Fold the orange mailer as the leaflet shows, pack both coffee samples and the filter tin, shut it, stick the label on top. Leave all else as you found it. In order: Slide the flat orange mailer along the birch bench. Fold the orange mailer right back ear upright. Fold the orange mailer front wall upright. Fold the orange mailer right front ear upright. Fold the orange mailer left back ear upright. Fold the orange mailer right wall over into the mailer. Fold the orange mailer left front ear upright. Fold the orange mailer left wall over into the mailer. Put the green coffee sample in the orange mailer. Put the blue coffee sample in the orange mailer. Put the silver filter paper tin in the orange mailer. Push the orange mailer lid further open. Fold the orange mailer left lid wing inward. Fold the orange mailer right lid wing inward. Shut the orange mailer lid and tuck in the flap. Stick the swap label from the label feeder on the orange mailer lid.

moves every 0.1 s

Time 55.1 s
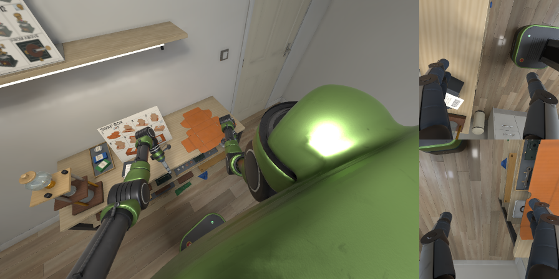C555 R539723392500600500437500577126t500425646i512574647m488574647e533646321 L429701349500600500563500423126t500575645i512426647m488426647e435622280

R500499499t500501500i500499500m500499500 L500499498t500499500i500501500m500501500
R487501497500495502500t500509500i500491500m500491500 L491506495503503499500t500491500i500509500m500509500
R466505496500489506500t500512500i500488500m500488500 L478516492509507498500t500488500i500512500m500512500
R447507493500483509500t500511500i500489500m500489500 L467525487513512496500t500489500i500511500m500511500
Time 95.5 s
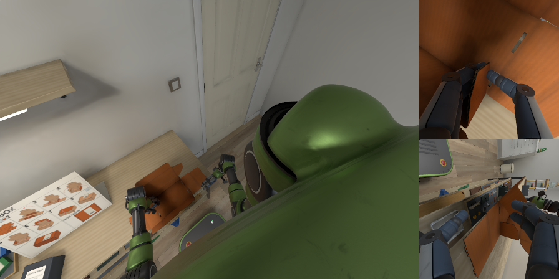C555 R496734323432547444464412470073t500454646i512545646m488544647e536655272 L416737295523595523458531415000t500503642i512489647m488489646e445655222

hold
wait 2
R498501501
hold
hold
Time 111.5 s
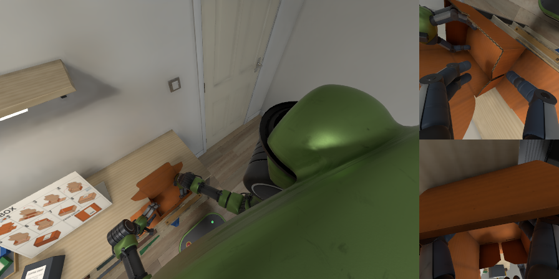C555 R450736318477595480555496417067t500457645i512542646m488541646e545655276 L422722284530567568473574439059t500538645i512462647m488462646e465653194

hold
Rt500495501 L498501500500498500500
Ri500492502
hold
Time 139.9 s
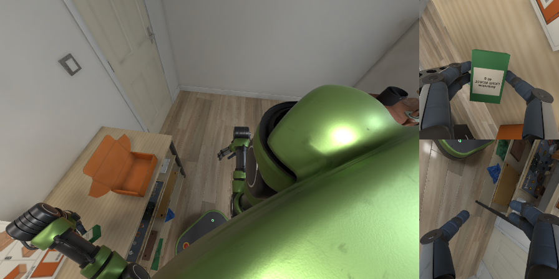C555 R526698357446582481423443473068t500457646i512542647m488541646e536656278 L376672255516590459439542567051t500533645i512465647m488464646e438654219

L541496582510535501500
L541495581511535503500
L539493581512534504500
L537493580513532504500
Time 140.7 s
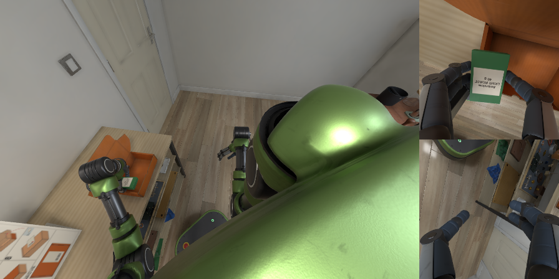C555 R526698357446582481423443473068t500457646i512542647m488541646e535656277 L398668312484598485500515599051t500533645i512465647m488464646e440652233

L506499567514514501500
L502505558512510500500
L500513548510508500500
L499529530
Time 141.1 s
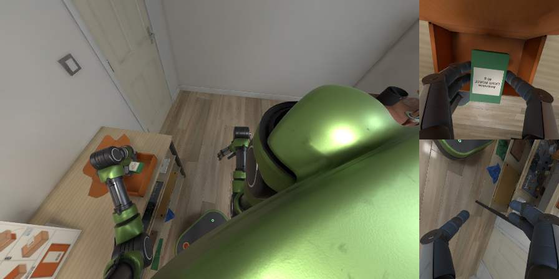C555 R526698357446582481423443473068t500457646i512542647m488541646e536656277 L400670332482598500513503599051t500533645i512465647m488464646e438650241

L500542514504502500500
L500544503
L500539500
L499533499
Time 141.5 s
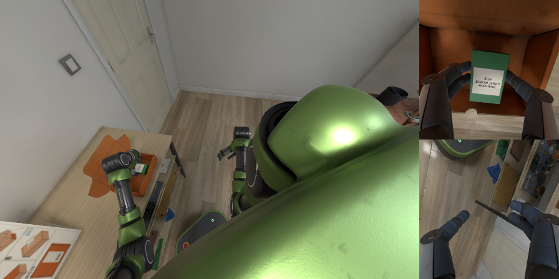C555 R526698357446582481423443473068t500457646i512542647m488541646e536656277 L399685334482598502514501599051t500533645i512465647m488464646e439651238

L500529499
L500522499
L500515499
L500508499
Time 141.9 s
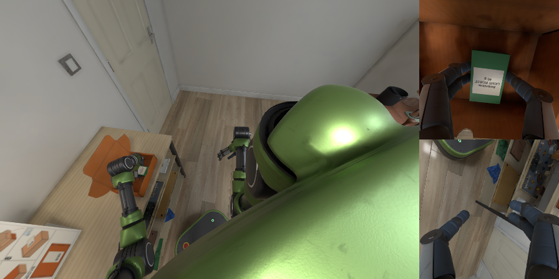C555 R526698357446582481423443473068t500457646i512542647m488541646e536656277 L399693334483598502514501599051t500533645i512465647m488464646e439651237

L500504499
hold
L500501499
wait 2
L500501499t500496500i500505500m500503500
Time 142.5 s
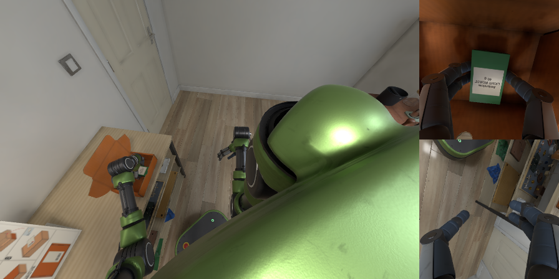C555 R526698357446582481423443473068t500457646i512542647m488541646e535656277 L399694334483598502514501599051t500533645i512465647m488464646e439651237

L500502499t500501500i500501500m500500501
L500501499t500501500i500499500m500498500
L500499499t500502500i500497500m500497500
L500492499t500503500i500496500m500495500
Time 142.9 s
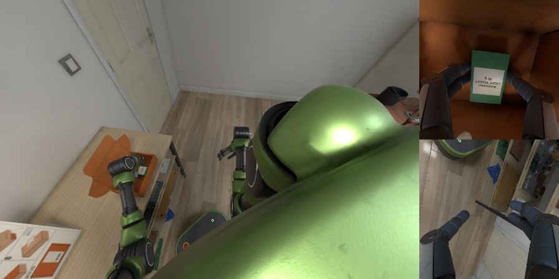C555 R526698357446582481423443473068t500457646i512542647m488541646e535656277 L399694334483598502514501599056t500536645i512463647m488463646e439651237

L500484499t500506500i500495500m500494500
L500471499i500497500m500497500
L500461499m500500501
L500455499m500501500
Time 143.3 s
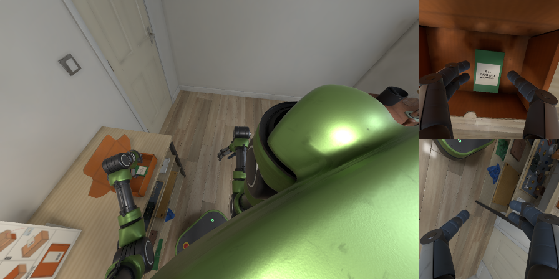C555 R526698357446582481423443473068t500457646i512542647m488541646e536656277 L399683334482598502514500599064t500541645i512460647m488459647e439651238

L501455497500500499500m500501500
L503457486500500498500
L504461474500499497500
L503465459499498495500
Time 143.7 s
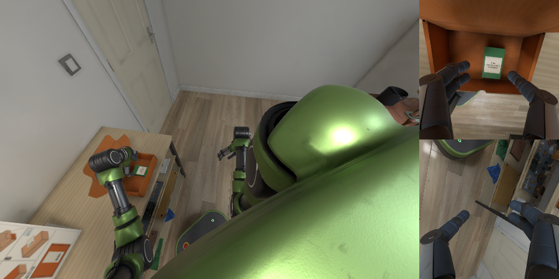C555 R526698357446582481423443473068t500457646i512542647m488541646e536656277 L400668329485599503513499599064t500541645i512460647m488460646e438650239

L501468451499496494500
L496471444499494492500
L491474440499492491500
L484479438499489490500
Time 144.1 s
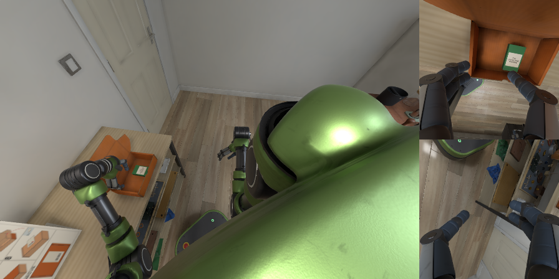C555 R526698357446582481423443473068t500457646i512542647m488541646e536656277 L399658309494600501505499600064t500541645i512460647m488460646e438652232

L477483438499486489500
L470488438498483489500
L465491437498482489500
L462495437499480489500
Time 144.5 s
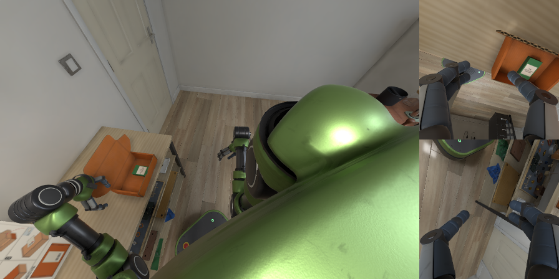C555 R526698357446582481423443473068t500457646i512542647m488541646e536656277 L388654288508600501485500599064t500541645i512460647m488460646e435653225

L460497437500479489500
L459498437500478490500
L457499437501477491500
L457500437501476492500
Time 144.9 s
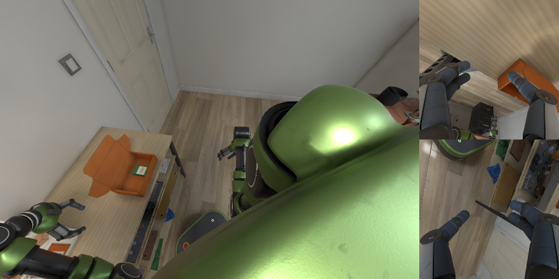C555 R526698357446582481423443473068t500457646i512542647m488541646e536656278 L373653266519598506459503591064t500541645i512460647m488460646e431653220

L457502437502476492500
L459502435502476493500
L460502433502477494500
L463502431502477495500
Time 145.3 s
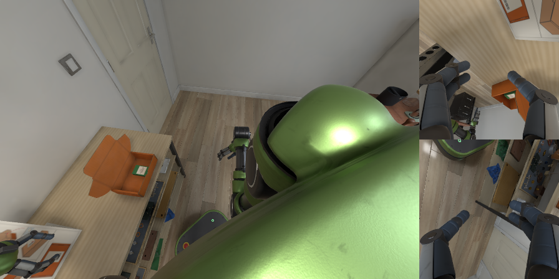C555 R526698357446582481423443473068t500457646i512542647m488541646e536656278 L359654243525595516435505576064t500541645i512460647m488460646e425652214

L464502430502478496500
L467502428502479496500
L469502426501479496500
L472501424500480496500
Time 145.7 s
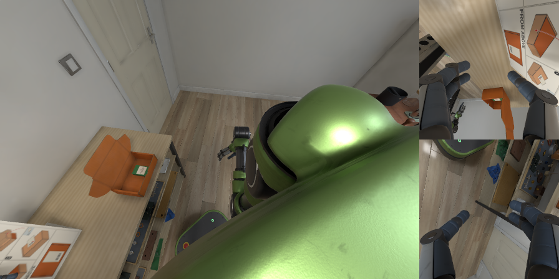C555 R526698357446582481423443473068t500457646i512542647m488541646e536656278 L347654218525593525417507556064t500541645i512460647m488460646e419650206

L475501422499481496500
L477501422498482496500
L479501421497483496500
L480502422496484497500
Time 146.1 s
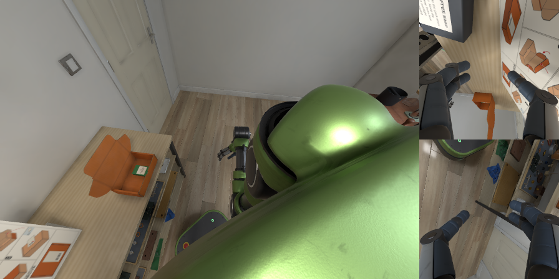C555 R526698357446582481423443473068t500457646i512542647m488541646e536656278 L338655190525592529408513536064t500541645i512460647m488460646e411646196

L481503423495485498500
L481505426495487499500
L481508430494489499500
L478512437493491500500
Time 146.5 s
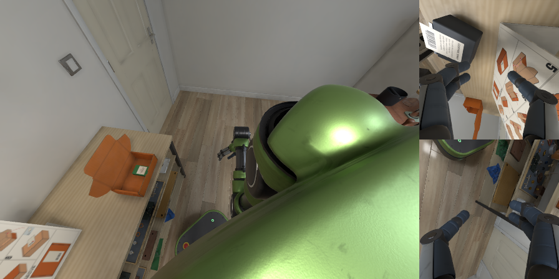C555 R526698357446582481423443473068t500457646i512542647m488541646e536656278 L331657164522593528404517521064t500541645i512460647m488460646e404639185

L474516443492493502500
L468520452491497504500
L462524460491499505500
L458527468490501507500
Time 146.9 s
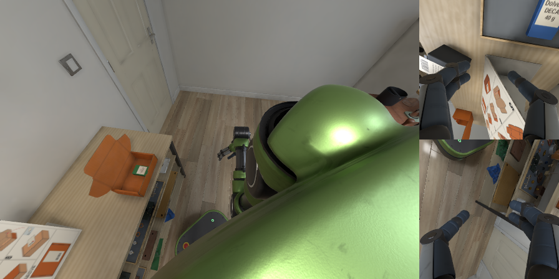C555 R526698357446582481423443473068t500457646i512542647m488541646e536656278 L319665147518596520402515515064t500541645i512460647m488460646e398632178

L456529474490502508500
L456530478490502509500
L456529481489502510500
L458528483489502511500
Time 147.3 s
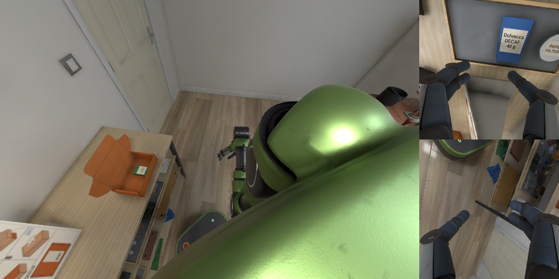C555 R526698357446582481423443473068t500457646i512542647m488541646e536656278 L303676139508599508401507516064t500541645i512460647m488460646e391625175

L462526486489501511500
L474517491492501508500
L487508497
hold
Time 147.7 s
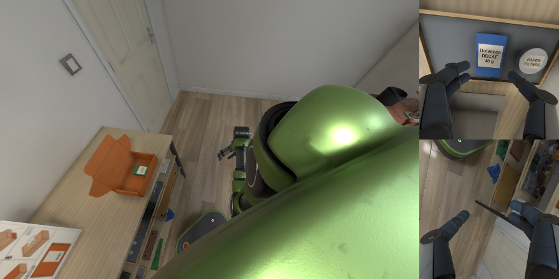C555 R526698357446582481423443473068t500457646i512542647m488541646e536656278 L294682136501600500401501516064t500541645i512460647m488460646e387620175

hold
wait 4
L501499501
hold
hold
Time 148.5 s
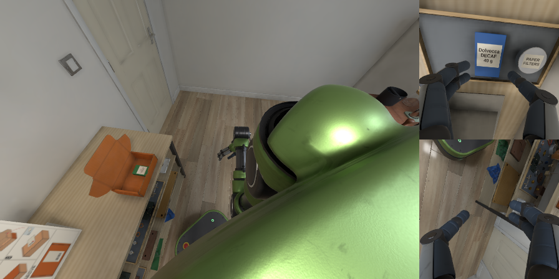C555 R526698357446582481423443473068t500457646i512542647m488541646e536656278 L294682136500600500401500517064t500541645i512460647m488460646e387620175

hold
L501508500t500504500i500496500m500496500
L502517499t500505500i500495500m500495500
L502522499
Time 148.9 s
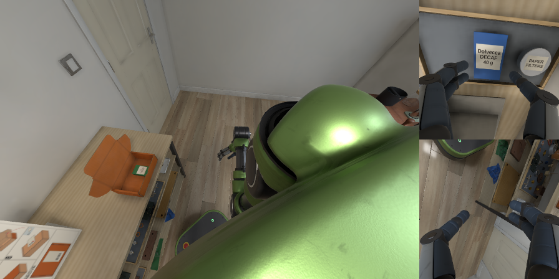C555 R526698357446582481423443473068t500457646i512542647m488541646e536656278 L294686136500600500401500517071t500545645i512457647m488457647e386620175

L501522499
L501518500
L501513500
L502507500
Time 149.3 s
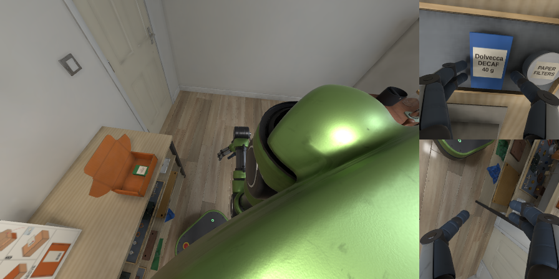C555 R526698357446582481423443473068t500457646i512542647m488541646e536656278 L294692136500600500401500516073t500546645i512455647m488455646e385618174

L501503500
hold
hold
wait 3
L502498500
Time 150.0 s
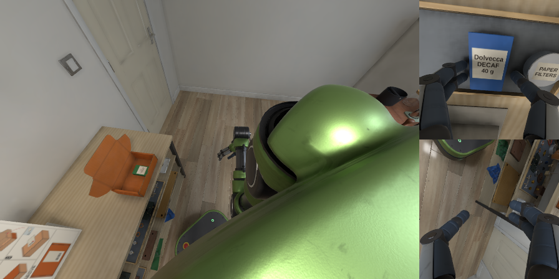C555 R526698357446582481423443473068t500457646i512542647m488541646e536656278 L294693136500600500401500517073t500546645i512455647m488455646e385618174

hold
L502498499
hold
hold
hold
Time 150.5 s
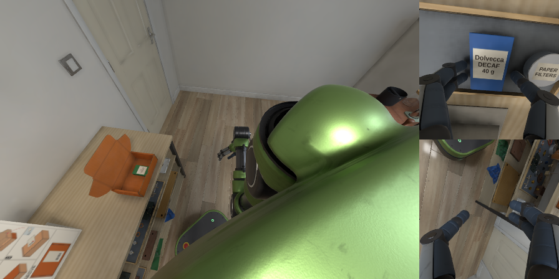C555 R526698357446582481423443473068t500457646i512542647m488541646e536656278 L294693136500600500401500517073t500546645i512455647m488455646e385618174

Lt500496500i500504500m500504500
Lt500488500i500512500m500512500
Lt500488500m500512500
Lt500488500i500512500m500512500
